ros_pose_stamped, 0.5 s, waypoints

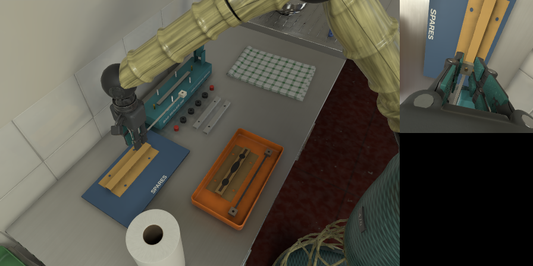R 838 -119 118, 0 1 -100, 95 -32 0, 21. Base. Camera 520 365 832, 15 -60 -78, -97 -23 -1
pose: {position: {x: 0.8375, y: -0.1192, z: 0.1183}, orientation: {x: -0.813, y: -0.582, z: -0.001, w: 0.003}}
gripper: {position: 0.0212}
base: {forward: 0.0000, left: 0.0000, turn_left: 0.000}

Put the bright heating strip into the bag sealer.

pose: {position: {x: 0.8466, y: -0.2652, z: 0.1174}, orientation: {x: -0.811, y: -0.585, z: 0.002, w: 0.001}}
gripper: {position: 0.0134}
base: {forward: -0.0001, left: 0.0000, turn_left: -0.001}
